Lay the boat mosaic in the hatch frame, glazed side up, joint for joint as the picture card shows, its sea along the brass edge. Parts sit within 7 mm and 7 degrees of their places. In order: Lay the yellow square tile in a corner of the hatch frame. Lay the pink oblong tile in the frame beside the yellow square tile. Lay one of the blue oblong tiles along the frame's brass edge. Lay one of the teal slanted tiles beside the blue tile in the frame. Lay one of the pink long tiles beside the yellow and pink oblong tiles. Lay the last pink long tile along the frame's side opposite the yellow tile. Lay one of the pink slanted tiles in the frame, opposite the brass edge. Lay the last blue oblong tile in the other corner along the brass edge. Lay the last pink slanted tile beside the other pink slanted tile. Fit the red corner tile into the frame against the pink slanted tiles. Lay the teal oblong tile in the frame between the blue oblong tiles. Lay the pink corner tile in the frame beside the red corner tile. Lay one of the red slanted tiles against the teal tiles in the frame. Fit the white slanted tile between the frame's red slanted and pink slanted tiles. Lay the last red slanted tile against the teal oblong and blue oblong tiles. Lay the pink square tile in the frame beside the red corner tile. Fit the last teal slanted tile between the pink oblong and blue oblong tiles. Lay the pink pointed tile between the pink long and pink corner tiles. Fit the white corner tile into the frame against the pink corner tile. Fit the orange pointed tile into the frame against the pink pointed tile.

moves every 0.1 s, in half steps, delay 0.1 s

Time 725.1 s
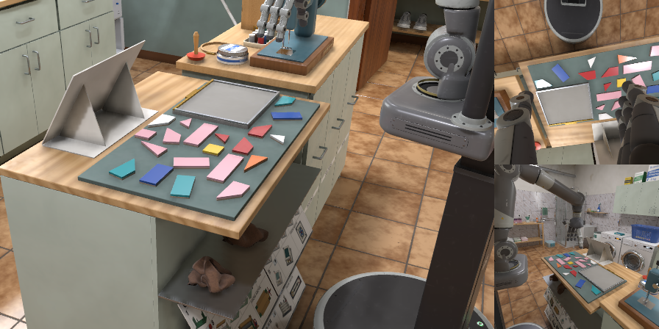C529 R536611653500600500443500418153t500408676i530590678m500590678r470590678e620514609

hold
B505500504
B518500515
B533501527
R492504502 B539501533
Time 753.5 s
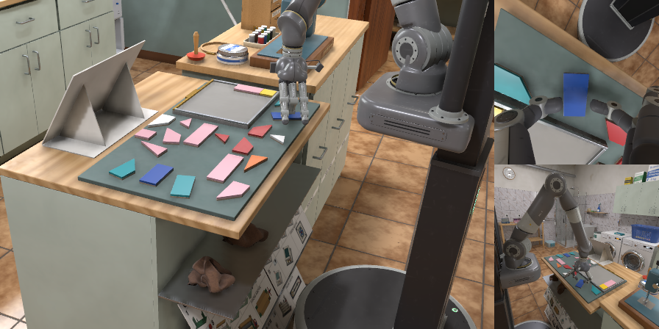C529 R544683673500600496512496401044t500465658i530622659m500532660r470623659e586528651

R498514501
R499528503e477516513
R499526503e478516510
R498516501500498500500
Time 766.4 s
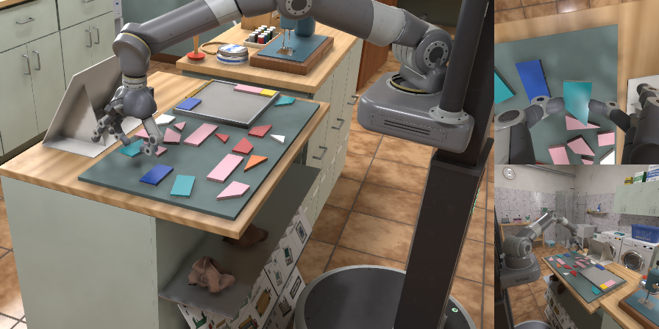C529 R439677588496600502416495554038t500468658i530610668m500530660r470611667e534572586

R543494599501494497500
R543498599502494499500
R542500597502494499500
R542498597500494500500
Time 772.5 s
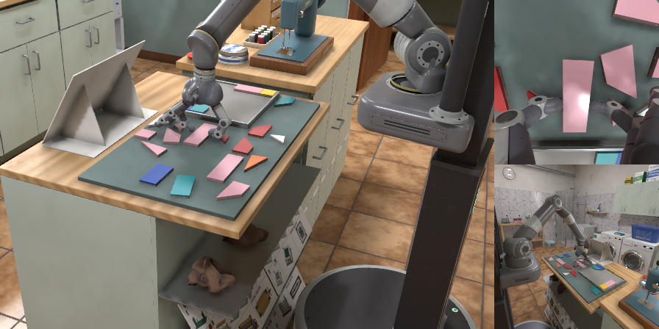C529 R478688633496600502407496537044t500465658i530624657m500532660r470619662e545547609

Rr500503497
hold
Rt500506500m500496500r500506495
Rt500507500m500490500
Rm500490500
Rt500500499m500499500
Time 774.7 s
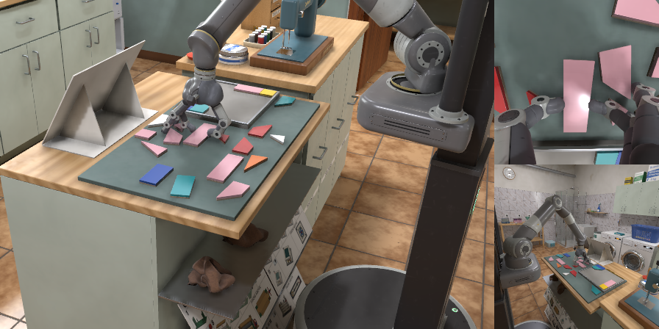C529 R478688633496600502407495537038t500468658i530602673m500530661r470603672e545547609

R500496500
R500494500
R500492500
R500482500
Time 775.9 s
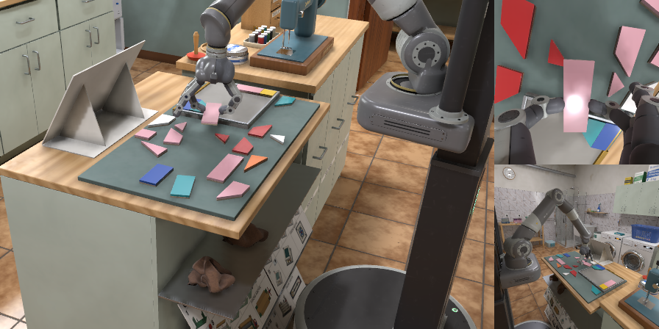C529 R486676650495600500400495501038t500468658i530601674m500530661r470600674e554539619

R545498594500444500500
R544500592500446500500
R544498592500446500500
R545498594500444500500
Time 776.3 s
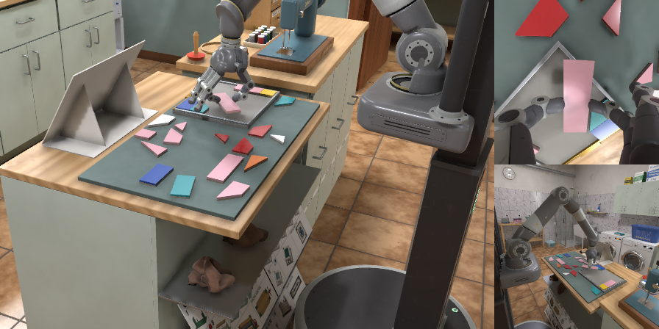C529 R496676671496600498409496458038t500468658i530600674m500530661r470600674e559538635

R545500594500446500500
R542502593500446500500
R543504590500446500500
R540506583500450500500
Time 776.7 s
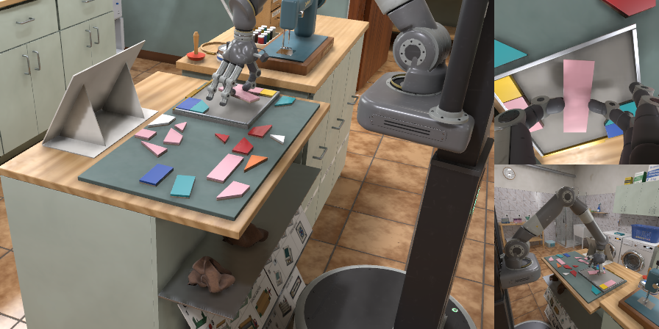C529 R506676691497600496435495424038t500468658i530600674m500530661r470600674e566539650

R534510570500458500500
R523512553502468499500
R516510537502478499500
R508506516
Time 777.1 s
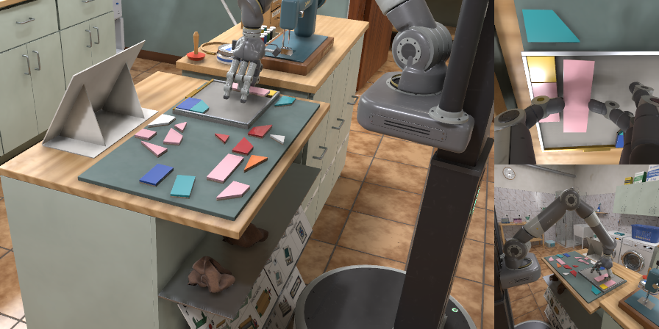C529 R513679706499600496460496408038t500468658i530600674m500530661r470600674e571543661

R503500505501498502500
hold
hold
R502504499
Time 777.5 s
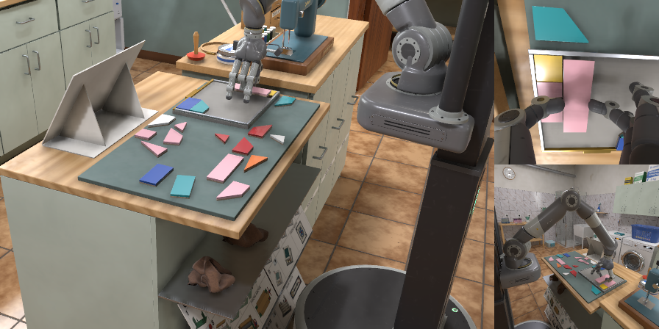C529 R513679707498600496463496407038t500468658i530600674m500530661r470600674e571544663

R504510498
R502512499
R500514500
R500514500500498500500
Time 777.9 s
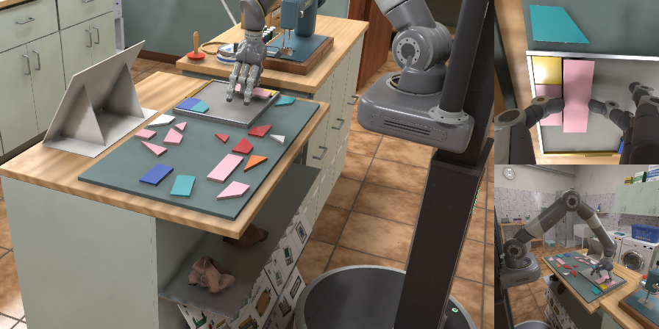C529 R514682707498600496463496407038t500468658i530600674m500530661r470600674e571545664

R502512499
R505504502
R509500505
hold
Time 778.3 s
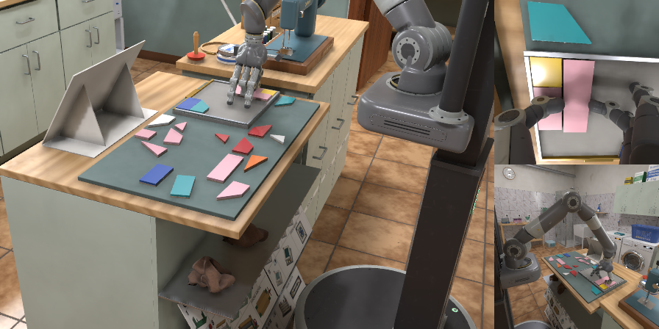C529 R514684707498600496463496407038t500468658i530600674m500530661r470600674e570546665

R503500501t500503499m500493497
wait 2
Rt500501500m500497499
Rt500501500m500500501
Rt500498500m500502500
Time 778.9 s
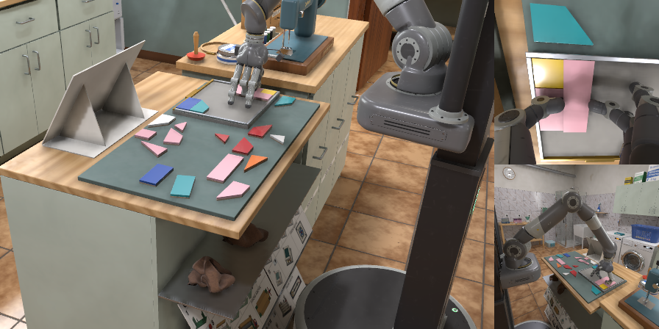C529 R515684708498600496463496407038t500468658i530600674m500530661r470600674e571546665

Rt500497500m500503500
hold
hold
Rt500498500
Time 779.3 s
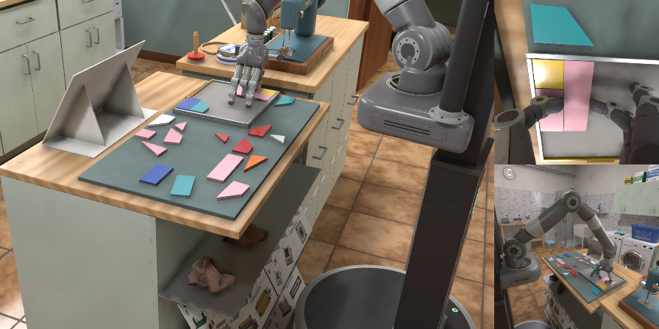C529 R515684707498600496463496407043t500466658i530600674m500532661r470600674e571546665

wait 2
R500496500
R498488492500498500500
R498476477500492500500i500509495r500509495e500482478
R495472458500484500500i500516490r500516490
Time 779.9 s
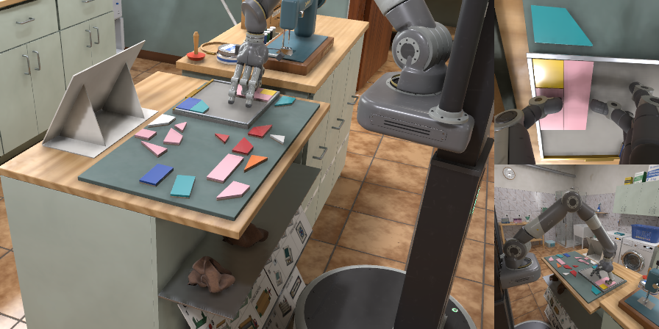C529 R515683707498600496464496407044t500465658i530600674m500532661r470600674e571545664

R490472438500478500500t500501500i500516489m500500499r500516489
R489480421499472498500i500515489r500515489
R488486410499468498500i500510492r500510492
R486492402497466499500i500507495r500507495
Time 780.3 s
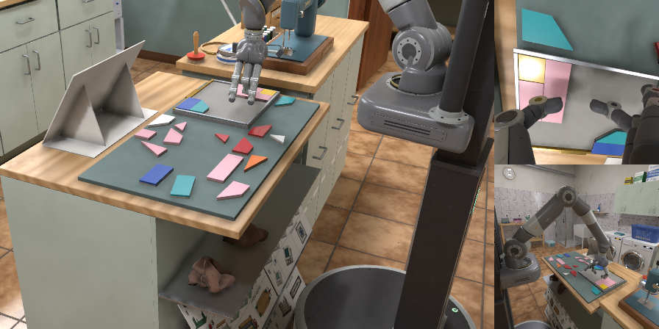C529 R513677694499600496480496402044t500465658i530617663m500532660r470617663e572539657

R485498400497464499500i500503497r500503497
R486500402497464499500
R485500400497464499500i500501499r500501499
R485500400498464501500
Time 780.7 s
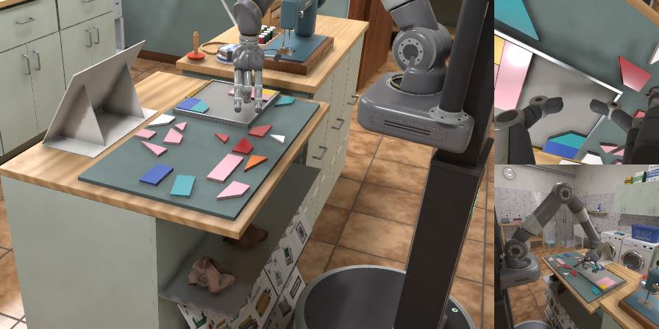C529 R510676672501600495507495400043t500466658i530624658m500532660r470623658e572535650

R486500402498464501500
R486500402497464499500
R485500400497464499500
R485500400497464499500
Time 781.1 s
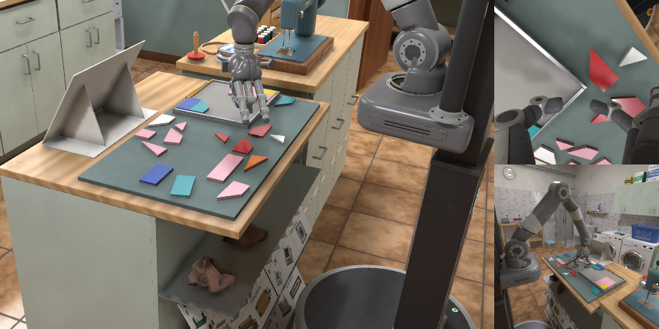C529 R507676650502600494535494406043t500466658i530625657m500532660r470625657e570533643

R485498400499464498500
R486500402499464498500e478500464
R486500402497466499500e478502464
R485500400497466499500
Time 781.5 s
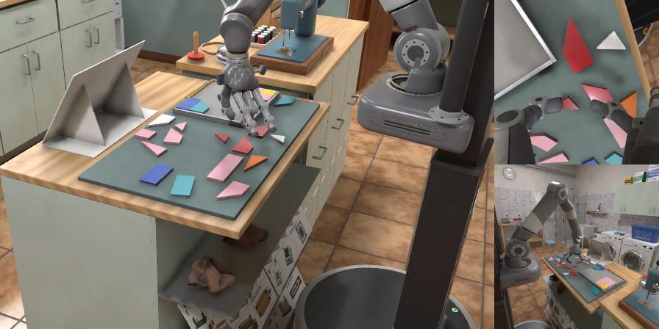C529 R504676628505600494559493420043t500466658i530625657m500532660r470625657e566533636

R485500400497464499500
R485502400498464501500
R485506400500464500500
R486512407499466498500
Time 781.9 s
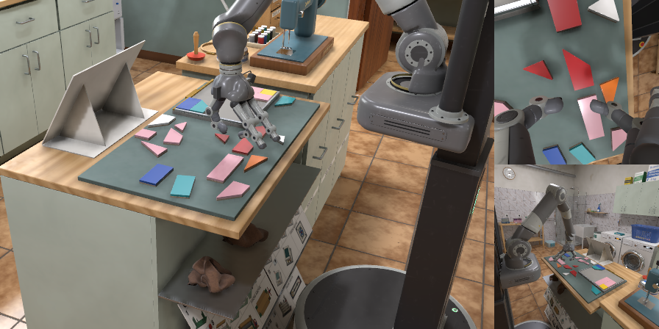C529 R501676606507600495579491439043t500466658i530625657m500532660r470625657e560535628

R489520417499470498500
R491526435498476501500
R494528452498482501500
R497520470498490501500
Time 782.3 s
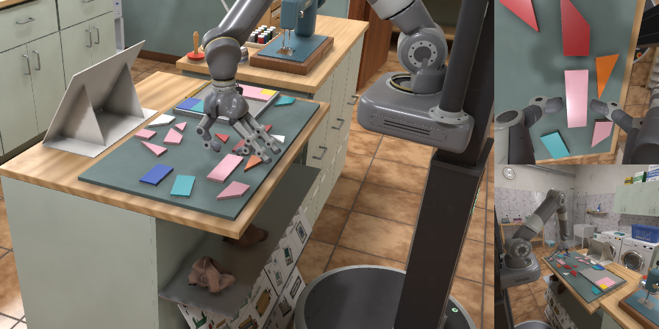C529 R498680587509600497591491459043t500466658i530625657m500532660r470625657e553540622

R498510487
hold
R501498502500500500500
hold
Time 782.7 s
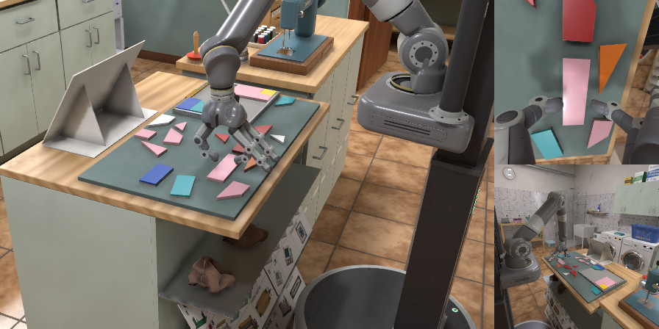C529 R498683583509600496593490464043t500466658i530625657m500532660r470625657e550543620

hold
R499512503
R497526504
R498524501
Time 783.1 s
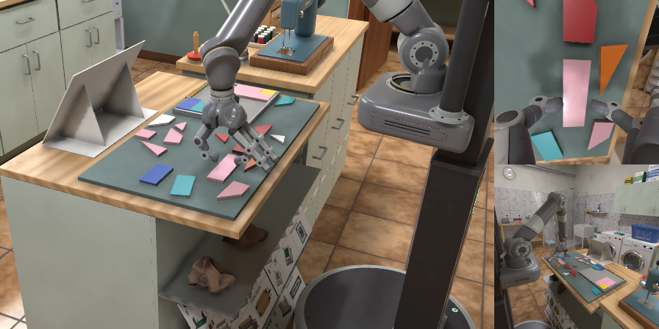C529 R497685584509600497593490464043t500466658i530625657m500532660r470625657e550543620

R500516500
R500506500
hold
R500500500
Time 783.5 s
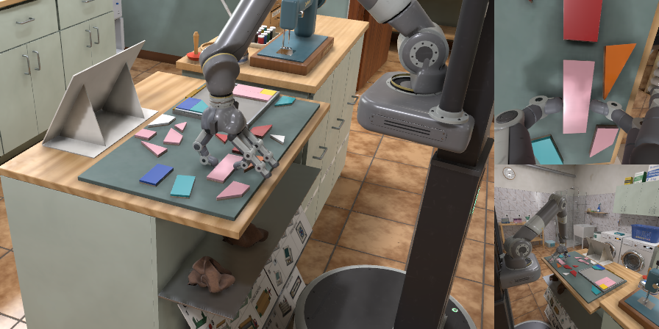C529 R497688584509600496593490464043t500466658i530625657m500532660r470625657e547545620

hold
Rt500505500m500496500
Rt500506500m500490500
Rm500490500
Rt500501499i500499501m500499499r500499501
Rt500502498i500493506m500496497r500493506
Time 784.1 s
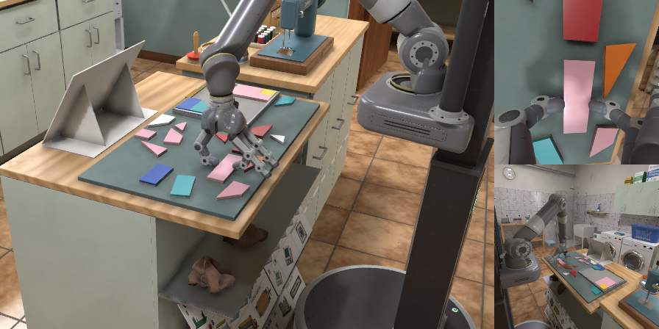C529 R497688584509600496593490464038t500468659i530625657m500530661r470625657e548545620

hold
Rt500504499i500492506m500494498r500492506
Ri500492506m500494498r500492506
Ri500492506r500492506
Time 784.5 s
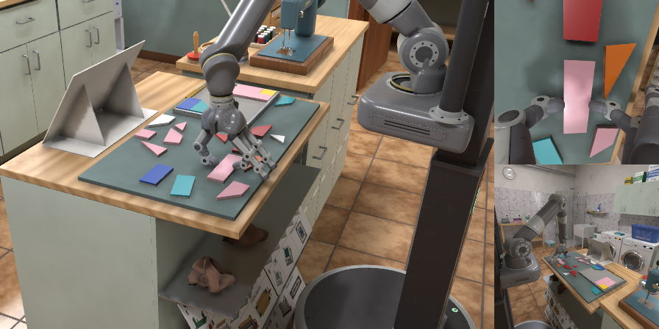C529 R497688584509600496593490464039t500468657i530618662m500530660r470618662e548545620

Ri500492505r500492505
Ri500492505r500492505
Ri500492505r500492505
Ri500492504r500492504
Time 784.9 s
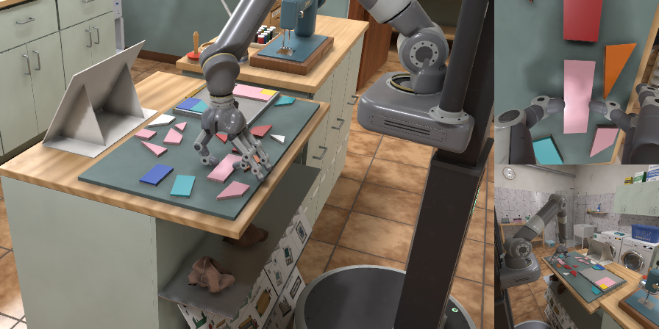C529 R497688584509600497593490464038t500469658i530608669m500530660r470608669e548545620

hold
hold
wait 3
R500498500
hold
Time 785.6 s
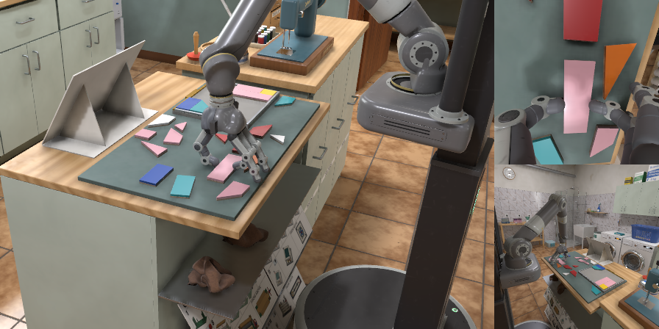C529 R497688584509600497593490464038t500469658i530600673m500530660r470600673e548545620

R500496500
hold
R500496500
R500496500
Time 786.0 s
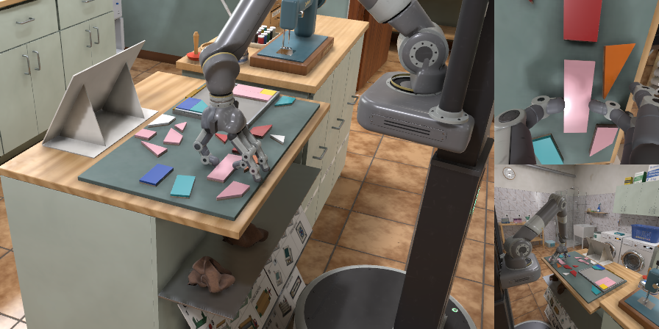C529 R497688584509600497593490464038t500469658i530600673m500530660r470600673e548545620

R500496500
R500494500
R501490502500502500500
R501476515500508500500
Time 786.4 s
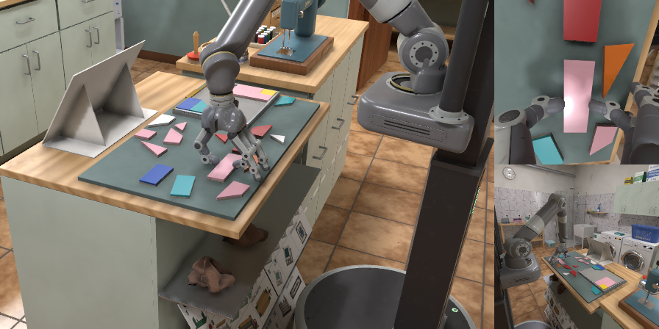C529 R497687584509600497593490464038t500469658i530600673m500530660r470600673e548545620

R500462533500518500500
R501458553500530500500
R501462571501538502500
R500474587501548502500
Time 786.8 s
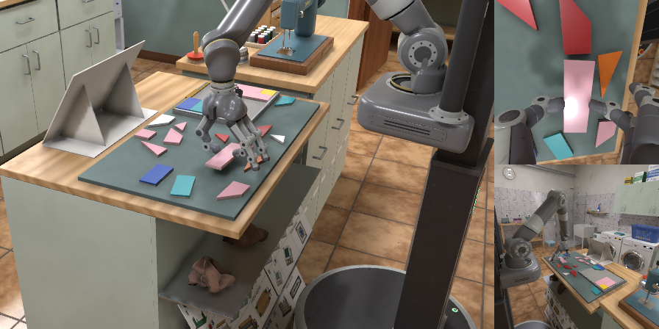C529 R497680590508600496587491451038t500469658i530600673m500530660r470600673e553540623

R499484596500554500500
R499494600500554500500
R499498600503556501500e518490520
R501500599503556501500e514494515
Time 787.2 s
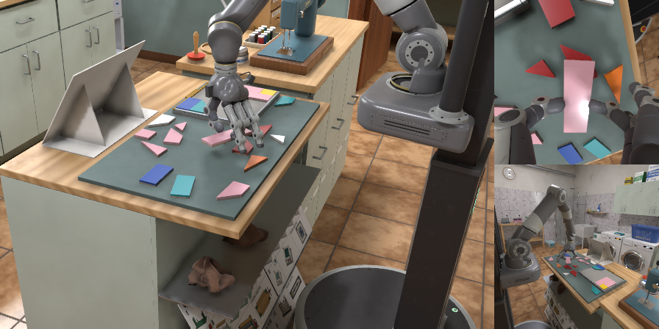C529 R497676611505600493561492422038t500469658i530600673m500530660r470600673e560535630

R500498598503554501500
R499498600503554501500
R498498598503556501500
R499500598503556501500
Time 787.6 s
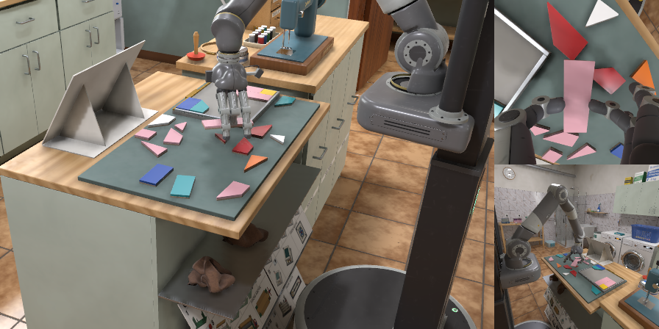C529 R497676633501600494523493403038t500469658i530600673m500530660r470600673e563534635

R500504598502554499500
R500508589502548499500
R499510576504542500500
R500510555503532501500
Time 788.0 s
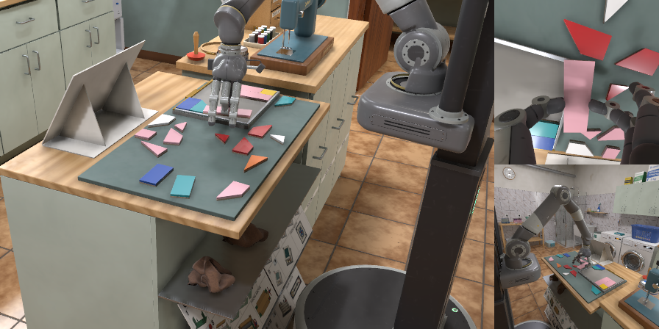C529 R497677654499600495481494402038t500469658i530600673m500530660r470600673e563536640

R500510538502522499500
R501506520502510499500
R500502504
hold
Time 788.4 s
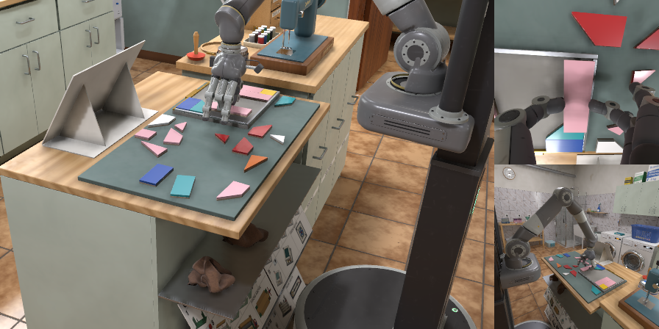C529 R496679663499600496464496407038t500469658i530600673m500530660r470600673e562539643

hold
R501508502498500501500
R503516501496502502500
R503516501
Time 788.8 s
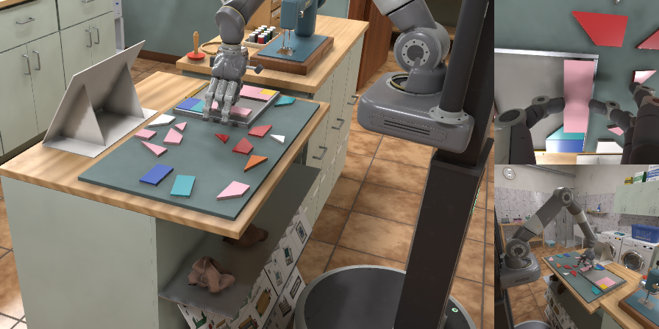C529 R497680664498600496464495407038t500469658i530600673m500530660r470600673e562539643

R500514500498500501500
R499514498
R500512500
R502506499
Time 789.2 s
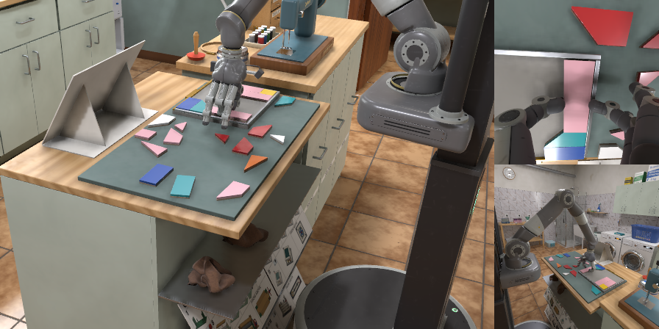C529 R497684664498600494463494407038t500469658i530600673m500530660r470600673e560541645

R501500497
hold
R499500498
hold
